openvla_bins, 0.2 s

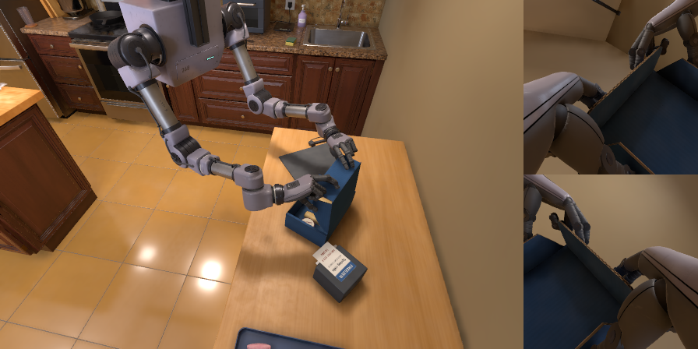R 199 70 845, 84 46 28, 53 -77 -34, 88, tips 15 -6 124, 25 97 125, 5 97 125, -11 40 66, -27 37 59. L 299 -25 943, 36 91 -18, 15 13 98, 84, tips 16 1 125, 25 -99 125, 5 -97 126, -11 -40 66, -27 -38 59. Base. Camera 858, 0 -71 -71

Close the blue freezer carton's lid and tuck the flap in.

117 126 139 121 133 123 228 128 128 129 128 128 128 128 128 128 128 128 128 128 128 128 117 126 138 122 133 122 220 127 130 128 128 128 128 128 128 128 128 128 128 128 128 128 128 128 128
